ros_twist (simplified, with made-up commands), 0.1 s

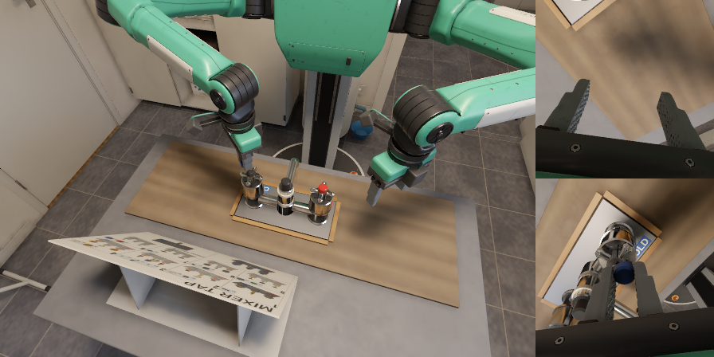R 579 -105 184, 0 -1 -100, -70 -71 1, 20. L 590 220 200, 0 0 -100, -72 70 0, 70. Base. Camera 993 107 730, -56 -21 -80, -30 95 -4

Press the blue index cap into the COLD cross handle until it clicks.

right_twist: {linear: {x: 0.007, y: 0.036, z: -0.022}, angular: {x: 0.00, y: 0.00, z: 0.00}}
right_gripper: {position: 0.001}
left_twist: {linear: {x: 0.000, y: 0.000, z: 0.000}, angular: {x: 0.00, y: 0.00, z: 0.00}}
left_gripper: {position: 0.070}
cmd_vel: {linear: {x: 0.000, y: 0.000}, angular: {z: 0.00}}
